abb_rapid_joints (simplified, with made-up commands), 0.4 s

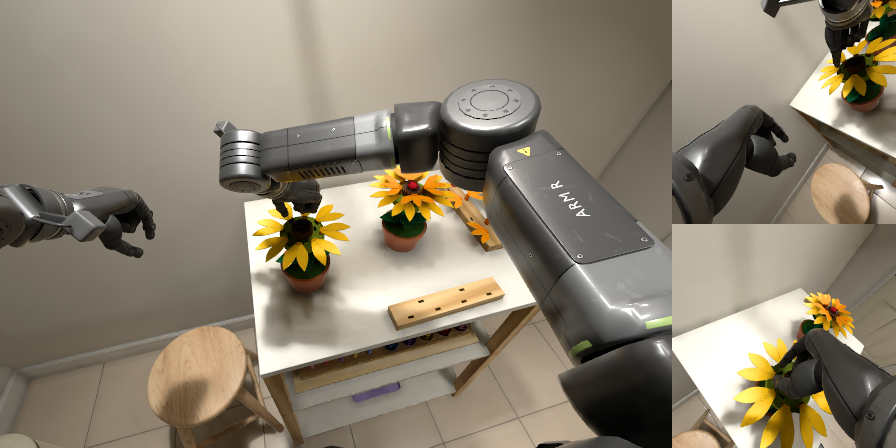R joints 96 10 -105 82 65 -94 143, 553 -47 1009, 20 15 -97, 43 -90 -5, 5, tips 15 32 125, 15 61 126, 7 44 74, -10 41 66, -21 39 59. L joints 80 63 -76 118 66 -59 34, 476 204 1065, 9 -5 -99, -90 43 -10, 10, tips 15 -29 125, 15 -64 126, 7 -44 74, -10 -40 66, -22 -39 59. Torso joints 362. Base. Head -14 46. Camera 73 -18 1455, 67 -17 -72, -25 -97 0
T_ROB_R: MoveAbsJ [95.7,9.8,-105.4,81.9,65.0,-93.8,143.1], v10, fine, tool0;
T_ROB_R: g_MoveTo 5.1;
T_ROB_R: Set_thumb [15.3,32.2,124.6];
T_ROB_R: Set_index [15.4,61.0,125.9];
T_ROB_R: Set_middle [6.6,43.7,73.7];
T_ROB_R: Set_ring [-9.6,40.6,66.0];
T_ROB_R: Set_little [-21.4,38.9,59.4];
T_ROB_L: MoveAbsJ [79.9,62.5,-76.3,117.7,65.5,-58.8,34.2], v10, fine, tool0;
T_ROB_L: g_MoveTo 9.5;
T_ROB_L: Set_thumb [15.4,-29.2,124.7];
T_ROB_L: Set_index [15.3,-64.1,125.7];
T_ROB_L: Set_middle [6.6,-43.5,74.3];
T_ROB_L: Set_ring [-10.0,-40.0,65.7];
T_ROB_L: Set_little [-21.6,-38.9,59.4];
Set_torso [361.6];
Set_base [0.0,0.0,0.0];
Set_head [-14.3,45.8];

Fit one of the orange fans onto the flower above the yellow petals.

T_ROB_R: MoveAbsJ [96.4,9.9,-104.8,81.8,65.5,-94.4,142.5], v30, fine, tool0;
T_ROB_R: g_MoveTo 5.5;
T_ROB_R: Set_thumb [15.2,32.4,124.6];
T_ROB_R: Set_index [15.1,61.1,125.8];
T_ROB_R: Set_middle [6.5,43.7,73.9];
T_ROB_R: Set_ring [-9.6,40.6,65.5];
T_ROB_R: Set_little [-21.2,38.9,59.4];
T_ROB_L: g_MoveTo 9.3;
T_ROB_L: Set_thumb [15.6,-29.7,124.7];
T_ROB_L: Set_index [15.0,-64.8,125.8];
T_ROB_L: Set_middle [6.6,-43.5,74.4];
T_ROB_L: Set_ring [-10.0,-39.9,65.7];
T_ROB_L: Set_little [-21.4,-38.9,59.3];
Set_base [0.1,0.1,0.0];
